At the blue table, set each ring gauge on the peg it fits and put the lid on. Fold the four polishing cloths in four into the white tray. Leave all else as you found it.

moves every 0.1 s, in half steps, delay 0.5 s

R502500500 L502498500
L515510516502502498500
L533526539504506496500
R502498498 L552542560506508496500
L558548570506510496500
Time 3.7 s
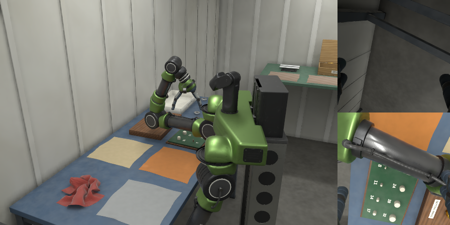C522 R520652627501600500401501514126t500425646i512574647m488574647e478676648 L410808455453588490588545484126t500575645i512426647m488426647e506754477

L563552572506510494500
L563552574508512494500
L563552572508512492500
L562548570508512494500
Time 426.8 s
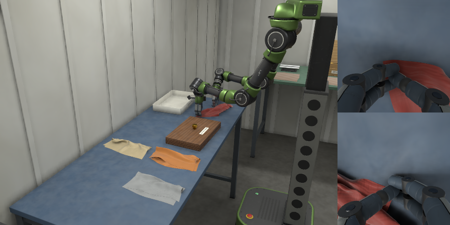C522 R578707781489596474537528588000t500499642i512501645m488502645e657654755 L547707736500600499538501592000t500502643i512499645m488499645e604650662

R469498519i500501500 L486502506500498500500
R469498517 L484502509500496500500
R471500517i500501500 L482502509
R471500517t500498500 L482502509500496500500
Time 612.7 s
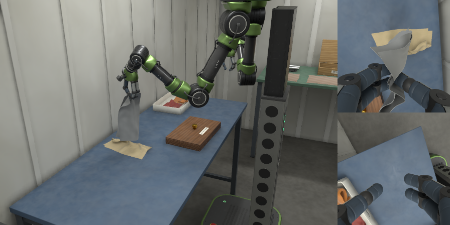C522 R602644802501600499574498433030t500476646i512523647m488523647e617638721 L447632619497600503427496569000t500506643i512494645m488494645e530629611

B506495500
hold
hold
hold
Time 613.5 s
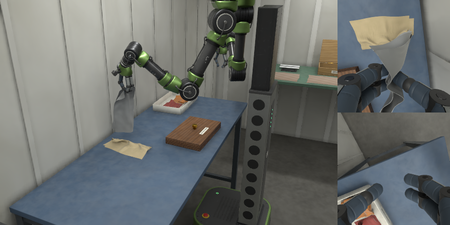C522 R594644823501600499574498433030t500476646i512523647m488523647e608638742 L439632640497600503427496569000t500506643i512494645m488494645e522629632

hold
hold
hold
L515496535500510500500
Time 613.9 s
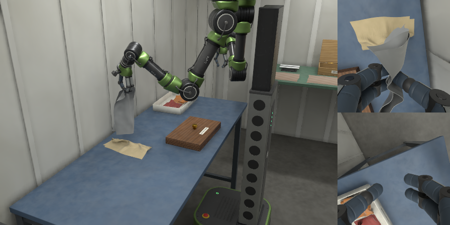C522 R594644823501600499574499433030t500476646i512523647m488523647e608638742 L439632639497600503427496569000t500506643i512494645m488494645e522629632

L530496571500522500500
L541494599500530500500
L546494604500532500500
L546492604500532500500
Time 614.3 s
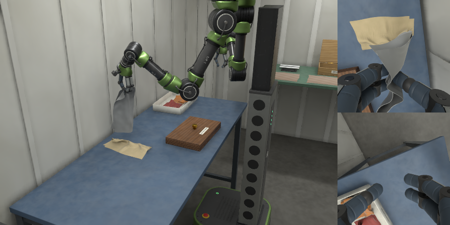C522 R594644823501600499574499433030t500476646i512523647m488523647e608638742 L439632639497600503427496569000t500506643i512494645m488494645e522629632

L546494602500532500500
L546492600502532500500
L546494600502532500500
L544494603502532500500
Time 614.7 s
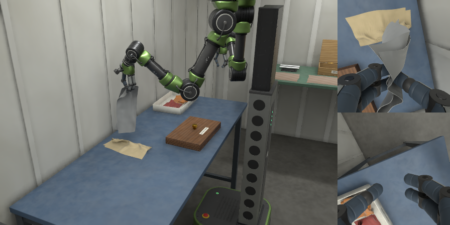C522 R594644823501600499574498433030t500476646i512523647m488523647e608638742 L442632648497600503434496575000t500506643i512494645m488494645e524630635

L546494602500532498500
L546494602500532498500
L546496602500532500500
L544498603502530500500
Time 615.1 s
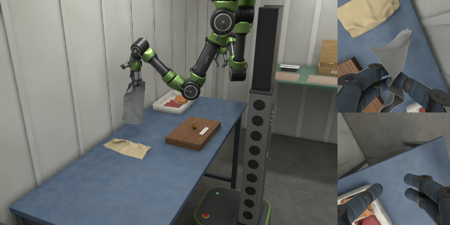C522 R594644823501600499574499433030t500476646i512523647m488523647e608638742 L450631667498600503450496587000t500506643i512494645m488494645e526631641

L544498603502530500500
L544498603500530500500
L546498602500530500500
L546500602500530500500
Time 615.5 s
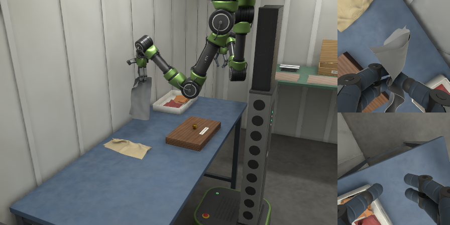C522 R594644823501600499574498433030t500476646i512523647m488523647e608638742 L458630685499600503468497595000t500506643i512494645m488494645e527631647

L546498600500530500500
L544498601500530498500
L544498601500530498500
L544498601502530500500i500512494
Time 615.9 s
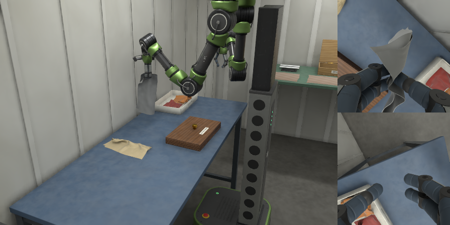C522 R594644823501600499574498433030t500476646i512523647m488523647e608638742 L465630703499600503485497599000t500506643i512494645m488494645e528630654

L543498597500528500500
L541498591500526500500
L539498583500522500500
L535500575500518500500
